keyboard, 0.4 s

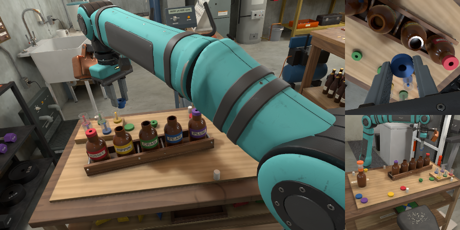R -187 313 565, 0 100 0, -58 0 -81, 30. Camera 553, -5 56 83, 100 8 0

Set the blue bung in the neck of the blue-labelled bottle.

> d89 f9 w10 e1 x30
